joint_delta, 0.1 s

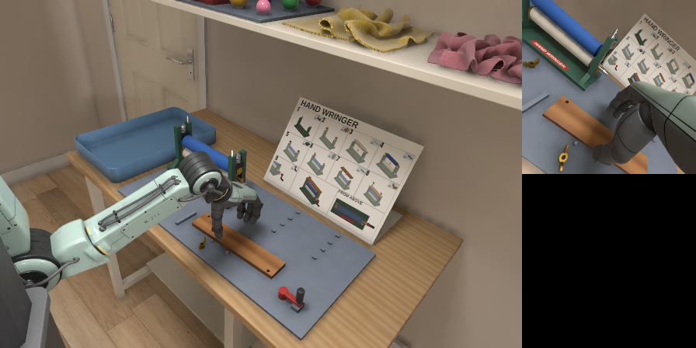R joints 81 3 111 14 -80 -22, 226 -475 71, 0 0 -100, 55 -84 0, 72, tips 20 11 149, 27 102 150, 6 102 149, -16 103 145. Torso joints 727. Base. Camera -455 -267 713, 77 -32 -56, -34 -94 6

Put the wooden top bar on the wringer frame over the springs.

R507498492495512506501t500500500i500500500m500500500r500500500 B500500500
